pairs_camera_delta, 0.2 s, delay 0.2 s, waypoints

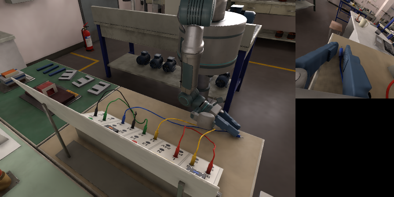R 368 141 774, 73 62 -30, -61 39 -69, 20. Camera 1418, -4 -80 -60

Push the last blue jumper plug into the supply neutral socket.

position x=+0 y=+6 z=+5 rotation rx=+0.1 ry=+0.1 rz=+0.2
